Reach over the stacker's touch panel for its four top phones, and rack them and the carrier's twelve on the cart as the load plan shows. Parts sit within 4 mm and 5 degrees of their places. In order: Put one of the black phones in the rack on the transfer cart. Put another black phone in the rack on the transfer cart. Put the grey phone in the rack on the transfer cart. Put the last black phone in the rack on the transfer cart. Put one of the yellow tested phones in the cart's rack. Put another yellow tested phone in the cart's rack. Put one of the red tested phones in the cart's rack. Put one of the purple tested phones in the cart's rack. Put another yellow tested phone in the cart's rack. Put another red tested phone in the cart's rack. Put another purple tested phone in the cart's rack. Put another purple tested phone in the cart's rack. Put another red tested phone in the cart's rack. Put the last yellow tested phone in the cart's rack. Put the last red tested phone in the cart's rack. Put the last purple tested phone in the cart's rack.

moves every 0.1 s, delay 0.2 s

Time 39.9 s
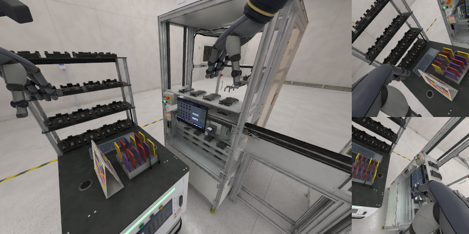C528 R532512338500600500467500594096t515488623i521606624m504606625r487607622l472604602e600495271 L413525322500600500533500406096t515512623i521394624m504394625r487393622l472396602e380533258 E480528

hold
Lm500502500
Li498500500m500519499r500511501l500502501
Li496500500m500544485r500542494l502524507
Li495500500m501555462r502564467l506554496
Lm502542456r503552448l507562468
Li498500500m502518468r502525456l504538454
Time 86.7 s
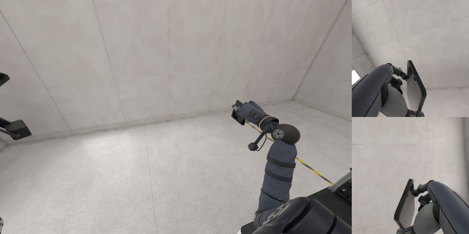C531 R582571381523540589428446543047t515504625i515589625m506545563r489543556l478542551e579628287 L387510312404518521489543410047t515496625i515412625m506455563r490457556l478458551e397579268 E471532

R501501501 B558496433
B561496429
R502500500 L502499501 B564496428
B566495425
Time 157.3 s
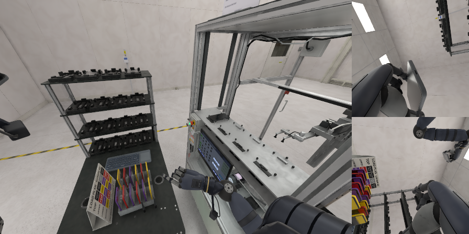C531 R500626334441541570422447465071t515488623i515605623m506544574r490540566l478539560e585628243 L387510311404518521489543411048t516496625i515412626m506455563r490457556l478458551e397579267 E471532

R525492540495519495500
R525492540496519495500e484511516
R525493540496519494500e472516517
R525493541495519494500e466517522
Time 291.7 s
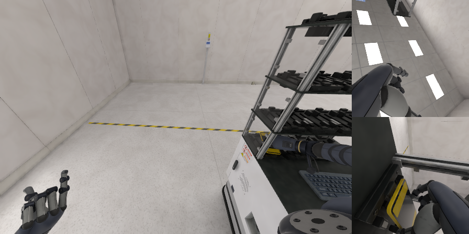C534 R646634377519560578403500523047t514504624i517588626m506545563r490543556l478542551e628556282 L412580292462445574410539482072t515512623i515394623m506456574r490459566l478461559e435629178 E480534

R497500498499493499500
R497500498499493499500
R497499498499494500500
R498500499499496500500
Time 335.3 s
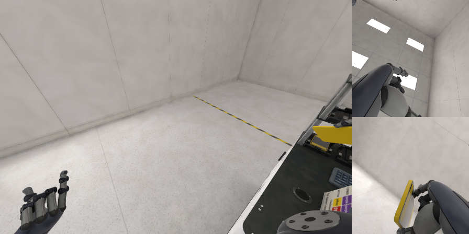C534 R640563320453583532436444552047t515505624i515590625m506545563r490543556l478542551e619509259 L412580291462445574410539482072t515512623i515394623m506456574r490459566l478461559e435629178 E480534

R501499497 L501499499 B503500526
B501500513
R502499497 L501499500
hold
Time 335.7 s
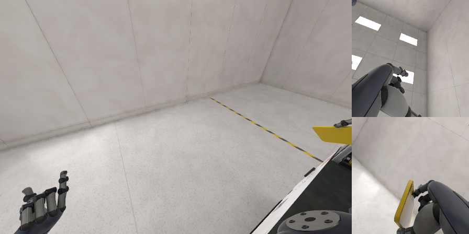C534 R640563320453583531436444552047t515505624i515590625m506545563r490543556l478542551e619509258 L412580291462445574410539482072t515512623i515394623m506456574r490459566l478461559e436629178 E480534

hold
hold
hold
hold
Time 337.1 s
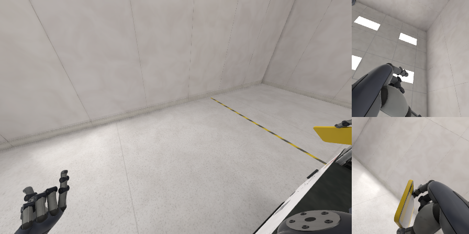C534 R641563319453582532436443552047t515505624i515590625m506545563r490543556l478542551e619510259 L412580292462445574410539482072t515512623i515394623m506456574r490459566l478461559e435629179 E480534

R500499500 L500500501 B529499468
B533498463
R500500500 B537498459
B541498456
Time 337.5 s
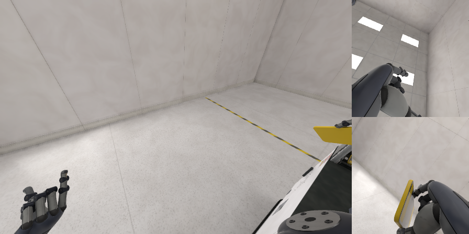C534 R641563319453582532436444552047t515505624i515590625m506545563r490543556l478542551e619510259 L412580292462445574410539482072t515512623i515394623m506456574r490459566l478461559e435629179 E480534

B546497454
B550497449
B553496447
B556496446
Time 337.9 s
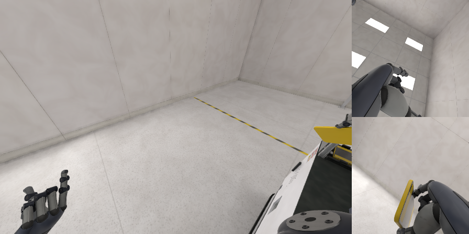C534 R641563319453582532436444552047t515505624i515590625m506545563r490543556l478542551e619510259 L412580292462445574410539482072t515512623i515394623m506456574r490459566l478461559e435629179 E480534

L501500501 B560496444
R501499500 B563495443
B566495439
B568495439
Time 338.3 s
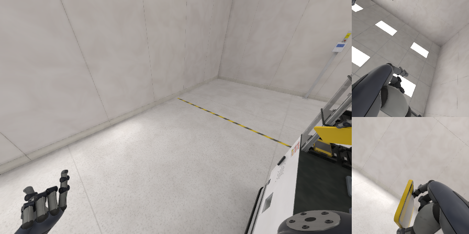C534 R641563319453582532436444552047t515505624i515590625m506545563r490543556l478542551e619510259 L412580292462445574410539482072t515512623i515394623m506456574r490459566l478461559e435629179 E480534

B570495439
B572495436
B573494435
B574494433
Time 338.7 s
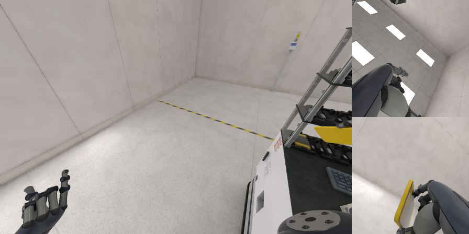C534 R641563319453582532436444552047t515505624i515590625m506545563r490543556l478542551e619510259 L412580292462445574410539482072t515512623i515394623m506456574r490459566l478461559e436629179 E480534

B575494434
B576494434
B576494432
B576494433
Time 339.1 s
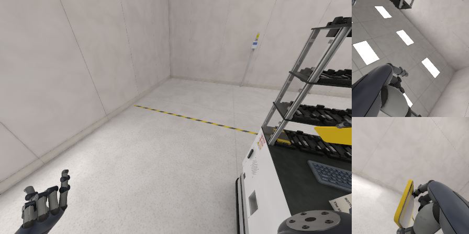C534 R641563319453582532436444552047t515505624i515590625m506545563r490543556l478542551e619510259 L412580292462445574410539482072t515512623i515394623m506456574r490459566l478461559e436629179 E480534

B576495433
R501500499 B575495434
B574495434
B572495435
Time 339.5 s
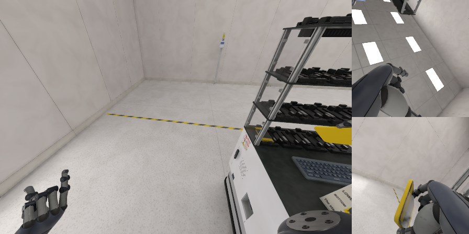C534 R641563319453582532436444552047t515505624i515590625m506545563r490543556l478542551e619510258 L412580292462445574410539482072t515512623i515394623m506456574r490459566l478461559e436629179 E480534

B571495437
B569495439
B567496442
R500500500 B564496445
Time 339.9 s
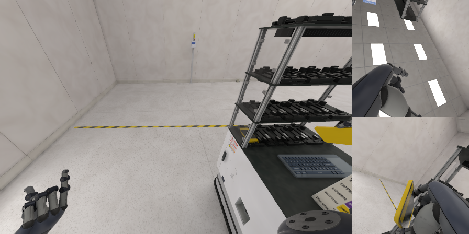C534 R641563319453583532436444552047t515505624i515590625m506545563r490543556l478542551e619510258 L412580292462445574410539482072t515512623i515394623m506456574r490459566l478461559e436629178 E480534

B562496446
B559497449
B556497454
L500500499 B552498456
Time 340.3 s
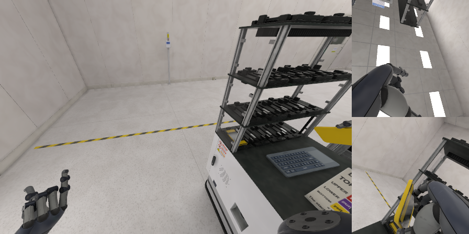C534 R641563319453583532436444552047t515505624i515590625m506545563r490543556l478542551e619510258 L412580292462445574410539482072t515512623i515394623m506456574r490459566l478461559e436629178 E480534

B548498459
B544498463
R500499499 B541499466
B537499471
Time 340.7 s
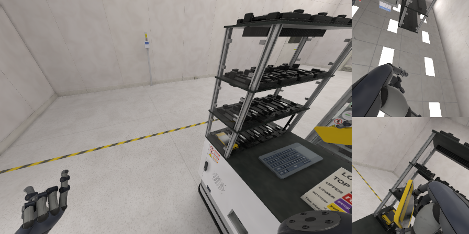C534 R641563319453583532436444552047t515505624i515590625m506545563r490543556l478542551e619510258 L412580292462445574410539482072t515512623i515394623m506456574r490459566l478461559e436629178 E480534

B532499474
B527499477
R501499498 L500499498 B523500483
R500499499 L500499497 B518500487
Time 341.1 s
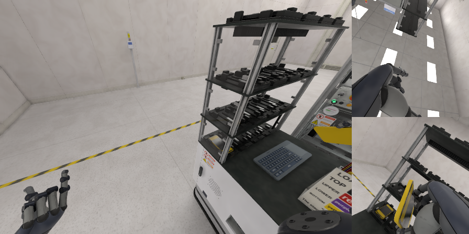C534 R641563319453583532436444552047t515505624i515590625m506545563r490543556l478542551e619509258 L412580292461445574410539482072t515512623i515394623m506456574r490459566l478461559e436629178 E480534

B514500489
B509500491
hold
hold
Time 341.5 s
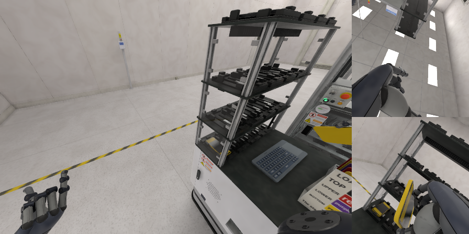C534 R641563319453583532436444552047t515505624i515590625m506545563r490543556l478542551e619509258 L412580292461445574410539482072t515512623i515394623m506456574r490459566l478461559e436629178 E480534

hold
hold
hold
hold
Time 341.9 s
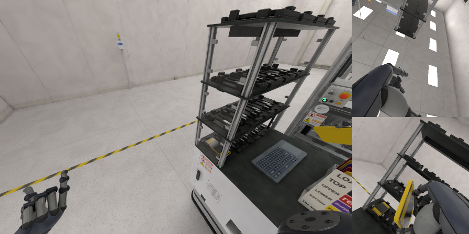C534 R641563319453582532436444552047t515505624i515590625m506545563r490543556l478542551e619509259 L412580292462445574410539482072t515512623i515394623m506456574r490459566l478461559e435629178 E480534

hold
hold
hold
L499500500
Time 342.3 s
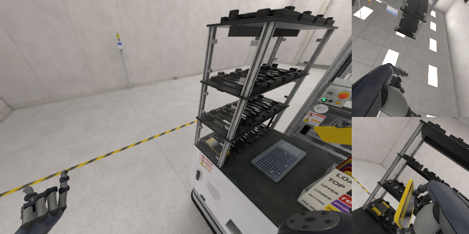C534 R641563319453583532436444552047t515505624i515590625m506545563r490543556l478542551e619509258 L412580292462445574410539482072t515512623i515394623m506456574r490459566l478461559e435629178 E480534

hold
L500500500
R500498501501499499500
R500494504504496497500
R499490507506492494500
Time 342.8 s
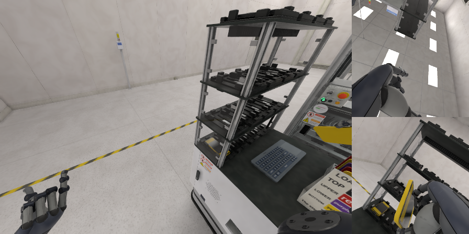C534 R641563319453583532436444552047t515505624i515590625m506545563r490543556l478542551e619509258 L412580292462445574410539482072t515512623i515394623m506456574r490459566l478461559e435629178 E480534

R499487510508490491500
R498486512510489490500
R497485513510488490500
R495485513510488491500
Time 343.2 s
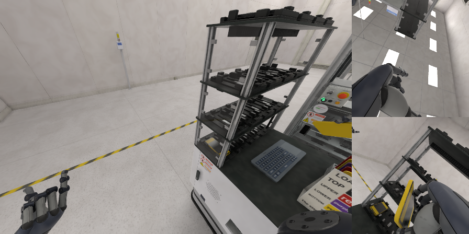C534 R641559323458584535425446539047t515505624i515590625m506545563r490543556l478542551e619510260 L412580292462445574410539482072t515512623i515394623m506456574r490459566l478461559e435629178 E480534

R492484515511489491500
R489483516511489490500
R487482517512489490500
R485482518512490491500
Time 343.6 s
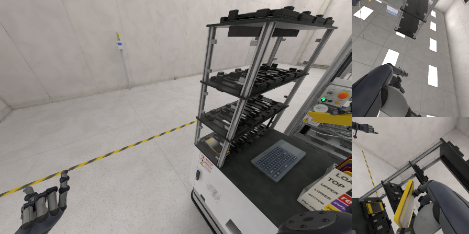C534 R638553329463584541413454517047t515505624i515590625m506545563r490543556l478542551e619510263 L412580292462445574410539482072t515512623i515394623m506456574r490459566l478461559e435629178 E480534

R485482518512490491500
R485482518512490491500
R485481519513491491500
R485481520514491491500e492492507
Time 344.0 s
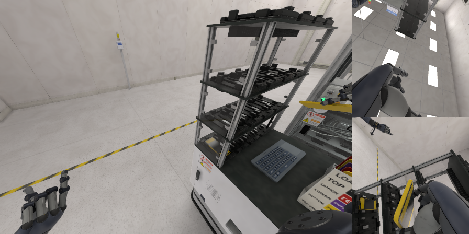C534 R632545338468581550406466495047t515505624i515590625m506545563r490543556l478542551e616507265 L412580292461445574410539482072t515512623i515394623m506456574r490459566l478461559e436629178 E480534

R484480520514490492500
R484480520514491493500
R485480521515491493500
R484481523515491494500
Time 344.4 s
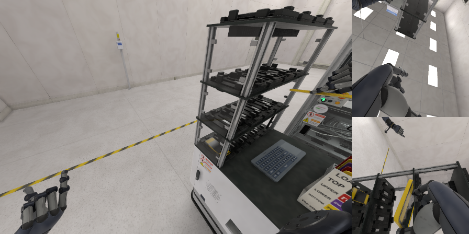C534 R626537347470574561405481476047t516505624i515590625m506545563r490543556l478542551e613504268 L412580292461445574410539482072t515512623i515394623m506456574r490459566l478461559e436629178 E480534

R480483529513492495500
R476486535511494495500
R474493539507496497500e489499527
R474498540504498499500e487501531
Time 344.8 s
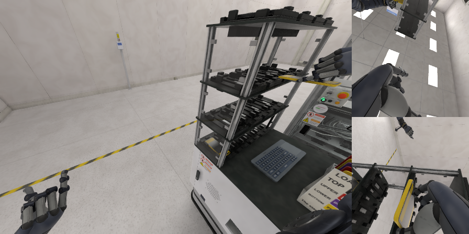C534 R618529359468563571407496462047t516505624i515590625m506545563r490543556l478542551e611503273 L412580292462445574410539482072t515512623i515394623m506456574r490459566l478461559e435629178 E480534

R475501540502499500500
R476501537
R478501534
R480500531
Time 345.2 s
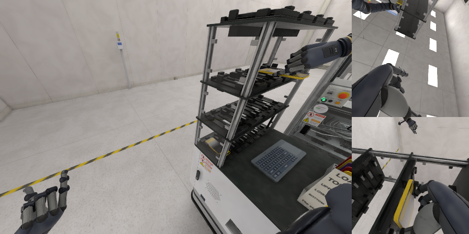C534 R607528376467560573409500459047t516505624i515590625m506545563r490543556l478542551e606504286 L412580292461445574410539482072t515512623i515394623m506456574r490459566l478461559e436629178 E480534

R482500527
R485500522
R492499511
R498499502
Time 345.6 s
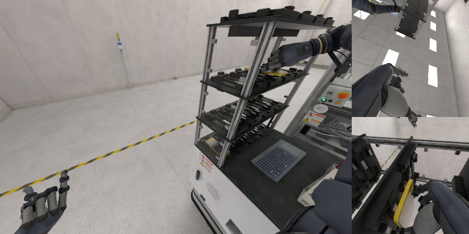C534 R599529389467560573409500459047t516505624i515590625m506545563r490543556l478542551e601508298 L412580292461445574410539482072t515512623i515394623m506456574r490459566l478461559e436629178 E480534

hold
Rt500527498i502475499
R500499500
hold
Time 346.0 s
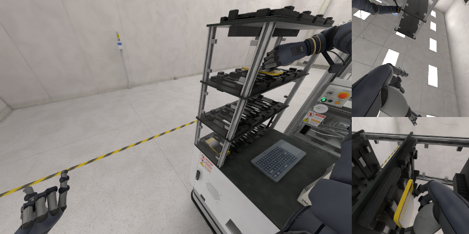C534 R598529391467560573409500459047t516505624i515590625m506545563r490543556l478542551e599509301 L412580292462445574410539482072t515512623i515394623m506456574r490459566l478461559e435629178 E480534

hold
hold
hold
R496502505
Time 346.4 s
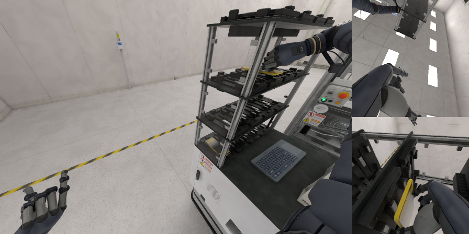C534 R598529391467560573409500459047t516506625i515591626m506545563r490543556l478542551e599509301 L412580292462445574410539482072t515512623i515394623m506456574r490459566l478461559e435629178 E480534

R492505510501500500500
R492507510
R495507506
R498508502
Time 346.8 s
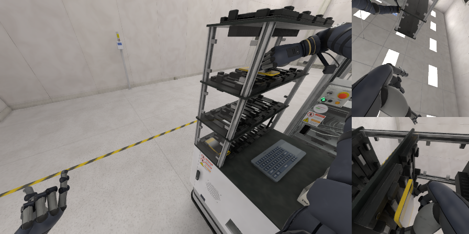C534 R596530393467560573409500459047t515506625i515591626m506545563r490543556l478542551e599510302 L412580292462445574410539482072t515512623i515394623m506456574r490459566l478461559e435629178 E480534

R499509499
R500509499
R500507500
R500504500
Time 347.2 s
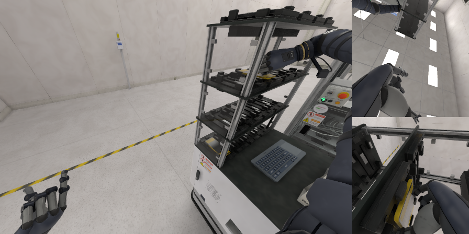C534 R595534395467559574409500459047t515506625i515591626m506545563r490543556l478542551e599511303 L412580292462445574410539482072t515512623i515394623m506456574r490459566l478461559e435629178 E480534

hold
hold
hold
hold
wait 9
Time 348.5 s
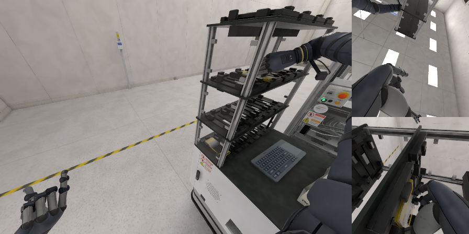C534 R595536395467559574409500459047t515506625i515591625m506545563r490543556l478542551e599511302 L412580292462445574410539482072t515512623i515394623m506456574r490459566l478461559e436629178 E480534

hold
hold
hold
hold
hold
hold
hold
hold
hold
hold
Rt502525498i501474498
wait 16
Rt500526497
hold
hold
hold
hold
Rt501522499i502478499
Rt500509500i500491500
Rt500499500i500501500
Rt500498500i500502500
Rt500497500i500503500
Rt500497500i500503500
Rt500488500i500509500m500499504r500499504l500498502
Rt500485498i500511498m500498507l500499503
Rm500498508r500498507l501498505
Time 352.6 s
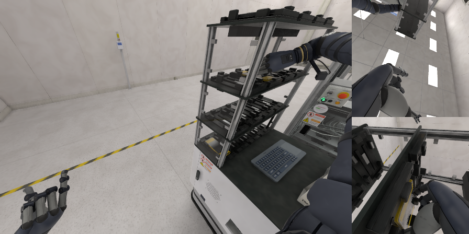C534 R595536395467559574409500459054t515501624i515595625m506545563r490543556l478542551e599511302 L412580292462445574410539482072t515512623i515394623m506456574r490459566l478461559e436629178 E480534

Rt501494498i501503499m500500506l500499504
Rm500501504r500500504
Rm500501503r500500502l500500502
Rr500500502
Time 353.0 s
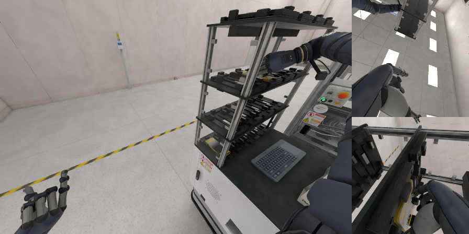C534 R595536395467559574409500459070t515488623i515602625m506543572r490541563l478540556e599511302 L412580292462445574410539482072t515512623i515394623m506456574r490459566l478461559e436629178 E480534

Rt501500500l501500502
Rr500500502
hold
Rt501500500
hold
Rl500499501
hold
Rt501501499
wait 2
Rt500500501
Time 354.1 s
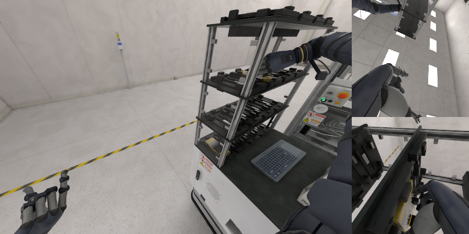C534 R595536395467559574409500459071t515488623i515604624m506544574r490541566l479539560e599511302 L412580292462445574410539482072t515512623i515394623m506456574r490459566l478461559e436629178 E480534

Rt502500502
Rt501501501
Rt501501500
hold
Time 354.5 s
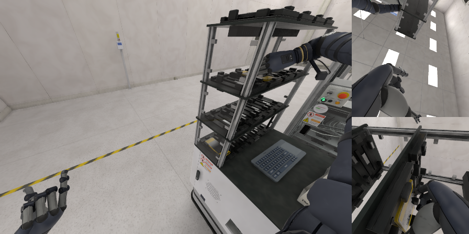C534 R595536395467559574409500459071t515488623i515604624m506544574r490541566l479539560e599511302 L412580292462445574410539482072t515512623i515394623m506456574r490459566l478461559e435629178 E480534

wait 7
Rt502498500
Rt502496499
Rt502495498
Rt502494497
